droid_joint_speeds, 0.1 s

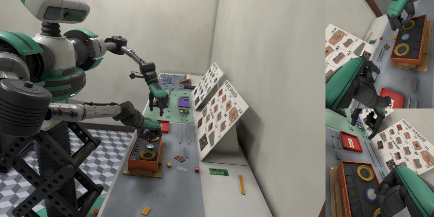R joints 90 48 -110 120 41 -30 45, 427 -5 889, 11 16 -98, 59 79 19, 0, tips 21 45 80, 17 47 124, 6 43 74, -10 40 66, -22 39 60. L joints 107 83 -117 130 74 -41 11, 404 212 930, 0 0 -100, -77 64 0, 41, tips 15 -9 125, 15 -85 126, 6 -43 74, -10 -40 66, -21 -39 60. Torso joints 279. Base. Camera 598 -772 1347, -15 92 -37, 98 18 5

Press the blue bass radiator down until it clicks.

[-0.30, 0.06, 0.10, -0.07, -0.38, 0.19, 0.16, 1.00, 0.000, 0.000, 0.000, 0.000, 0.000, 0.000, 0.000, 0.000, 0.000, 0.000, 0.000, 0.000, 0.000, 0.000, 0.000, 0.00, 0.00, 0.00, -0.01, 0.01, 0.01, -0.02, 0.58, 0.000, 0.000, 0.000, 0.000, 0.000, 0.000, 0.000, 0.000, 0.000, 0.000, 0.000, 0.000, 0.000, 0.000, 0.000, 0.000, 0.000, 0.000, 0.00]
